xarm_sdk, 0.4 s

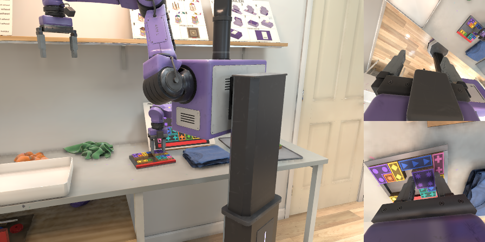R 506 -72 48, 0 1 -100, -34 -94 -1, 50. L 443 408 539, 0 0 -100, 0 -100 0, 94. Base. Camera -539 753 526, 70 -67 -23, -69 -72 0
right.set_servo_cartesian([506.0, -72.1, 47.8, -179.6, 0.1, -19.7])
right.set_gripper_position(456)
left.set_servo_cartesian([442.6, 408.5, 539.1, 180.0, 0.0, 0.0])
left.set_gripper_position(850)
base.move(0.0, 0.0, 0.0)

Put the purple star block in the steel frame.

right.set_servo_cartesian([506.0, -72.8, 40.4, -179.6, 0.1, -19.7])
right.set_gripper_position(396)
left.set_servo_cartesian([442.5, 408.3, 539.1, 180.0, 0.0, 0.0])
